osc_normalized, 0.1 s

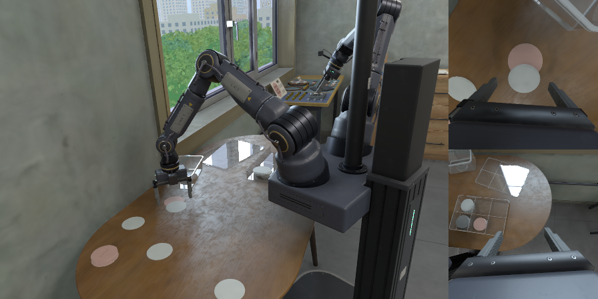R 398 -473 1064, 43 27 -86, 53 -84 0, 88. L 480 362 790, 0 0 -100, -42 -91 0, 110. Base. Camera -460 919 1398, 70 -61 -37, -68 -73 -6

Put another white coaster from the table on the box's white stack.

[0.000, 0.000, 0.000, 0.000, 0.000, 0.000, -0.61, -0.006, -0.008, -0.048, 0.000, 0.000, 0.000, -1.00, 0.000, 0.000, 0.000]
